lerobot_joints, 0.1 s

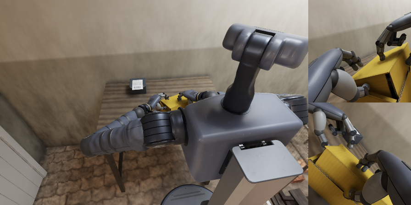R joints 47 35 -76 122 7 -62 59, 478 -1 108, 29 18 -94, 81 48 34, 51, tips 16 17 124, 24 83 125, 6 84 126, -10 40 66, -21 39 60. L joints 28 56 -59 107 -6 4 82, 506 109 101, 26 -67 -69, -72 35 -61, 42, tips 17 -22 123, 24 -80 125, 6 -79 125, -10 -40 66, -21 -39 60. Torso joints 768. Base. Camera -278 274 873, 72 -9 -69, -16 -99 -4
{"right_j1.pos": 46.6, "right_j2.pos": 35.3, "right_j3.pos": -76.2, "right_j4.pos": 122.2, "right_j5.pos": 7.4, "right_j6.pos": -61.7, "right_j7.pos": 59.4, "right_grip.pos": 54, "right_thumb_x.pos": 15.8, "right_thumb_y.pos": 16.9, "right_thumb_z.pos": 124.1, "right_index_x.pos": 24.0, "right_index_y.pos": 83.0, "right_index_z.pos": 125.3, "right_middle_x.pos": 5.7, "right_middle_y.pos": 83.7, "right_middle_z.pos": 125.8, "right_ring_x.pos": -9.7, "right_ring_y.pos": 40.1, "right_ring_z.pos": 66.1, "right_little_x.pos": -21.4, "right_little_y.pos": 38.9, "right_little_z.pos": 59.6, "left_j1.pos": 27.8, "left_j2.pos": 56.2, "left_j3.pos": -58.8, "left_j4.pos": 107.0, "left_j5.pos": -6.1, "left_j6.pos": 4.2, "left_j7.pos": 82.1, "left_grip.pos": 44, "left_thumb_x.pos": 17.2, "left_thumb_y.pos": -22.4, "left_thumb_z.pos": 123.1, "left_index_x.pos": 23.7, "left_index_y.pos": -80.1, "left_index_z.pos": 125.2, "left_middle_x.pos": 5.9, "left_middle_y.pos": -79.3, "left_middle_z.pos": 125.3, "left_ring_x.pos": -10.3, "left_ring_y.pos": -39.9, "left_ring_z.pos": 66.1, "left_little_x.pos": -21.4, "left_little_y.pos": -39.1, "left_little_z.pos": 59.7, "t1.pos": 768.4, "forward.pos": 0.0, "left.pos": 0.0, "turn_left.pos": 0.0}

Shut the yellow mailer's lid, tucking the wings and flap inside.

{"right_j1.pos": 49.2, "right_j2.pos": 33.7, "right_j3.pos": -77.2, "right_j4.pos": 120.9, "right_j5.pos": 16.1, "right_j6.pos": -66.2, "right_j7.pos": 56.3, "right_grip.pos": 37, "right_thumb_x.pos": 15.3, "right_thumb_y.pos": 19.1, "right_thumb_z.pos": 124.9, "right_index_x.pos": 23.0, "right_index_y.pos": 77.7, "right_index_z.pos": 125.3, "right_middle_x.pos": 6.7, "right_middle_y.pos": 78.6, "right_middle_z.pos": 125.1, "right_ring_x.pos": -10.2, "right_ring_y.pos": 40.1, "right_ring_z.pos": 66.2, "right_little_x.pos": -21.3, "right_little_y.pos": 38.9, "right_little_z.pos": 59.8, "left_j1.pos": 27.4, "left_j2.pos": 55.7, "left_j3.pos": -58.7, "left_j4.pos": 106.5, "left_j5.pos": -6.3, "left_j6.pos": 4.3, "left_j7.pos": 81.8, "left_grip.pos": 60, "left_thumb_x.pos": 13.2, "left_thumb_y.pos": -6.0, "left_thumb_z.pos": 124.1, "left_index_x.pos": 23.8, "left_index_y.pos": -79.5, "left_index_z.pos": 125.1, "left_middle_x.pos": 5.9, "left_middle_y.pos": -79.5, "left_middle_z.pos": 125.3, "left_ring_x.pos": -10.5, "left_ring_y.pos": -39.8, "left_ring_z.pos": 66.4, "left_little_x.pos": -21.2, "left_little_y.pos": -39.2, "left_little_z.pos": 60.0, "t1.pos": 767.9, "forward.pos": 0.0, "left.pos": 0.0, "turn_left.pos": 0.0}
